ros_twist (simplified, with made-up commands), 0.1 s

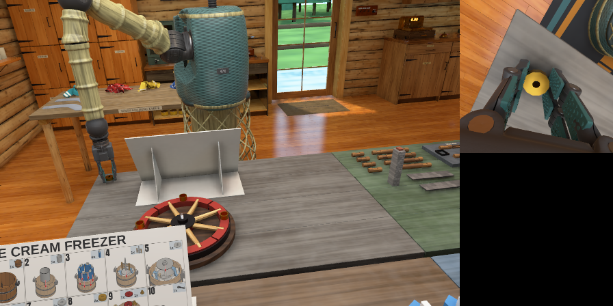R 424 -586 22, 0 1 -100, -13 99 1, 31. Base. Camera 1771 -343 696, -88 20 -43, 24 97 -5

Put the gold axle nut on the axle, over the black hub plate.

twist: {linear: {x: 0.000, y: -0.002, z: 0.016}, angular: {x: 0.00, y: 0.00, z: 0.00}}
gripper: {position: 0.026}
cmd_vel: {linear: {x: 0.000, y: 0.000}, angular: {z: 0.00}}
